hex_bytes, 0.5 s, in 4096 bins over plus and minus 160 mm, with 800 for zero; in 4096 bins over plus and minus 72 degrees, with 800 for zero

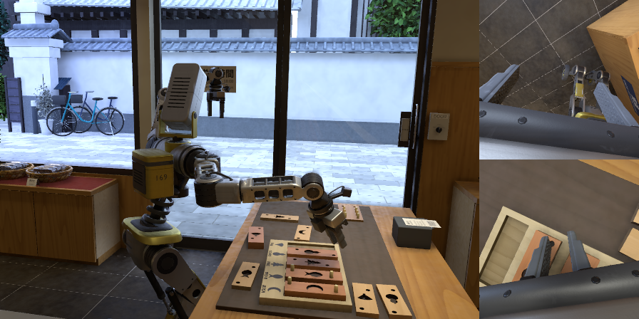R 298 464 1171, 46 86 25, 48 0 -88, 26. L -121 183 2176, 0 100 0, 55 0 -83, 110. Base. Camera 1403, 0 19 98, 100 -2 0

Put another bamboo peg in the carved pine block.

CC0350ADF82E7FC7B7C44800800800800800800000800800800
